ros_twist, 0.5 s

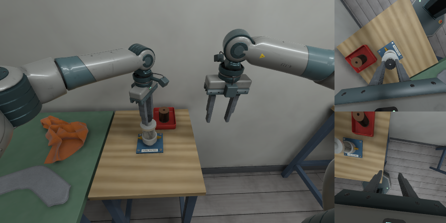R 473 -373 220, 0 0 -100, -34 -94 0, 58. L 629 -148 166, 0 0 -100, -72 70 0, 36. Base. Head -22 39. Camera 135 -36 617, 71 -29 -64, -38 -93 0

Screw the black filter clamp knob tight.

right_twist: {linear: {x: 0.000, y: 0.000, z: 0.000}, angular: {x: 0.00, y: 0.00, z: 0.00}}
right_gripper: {position: 0.058}
left_twist: {linear: {x: 0.000, y: 0.000, z: -0.001}, angular: {x: 0.00, y: 0.00, z: -1.98}}
left_gripper: {position: 0.026}
cmd_vel: {linear: {x: 0.000, y: 0.000}, angular: {z: 0.000}}
head: {pan: 0.00, tilt: 0.00}
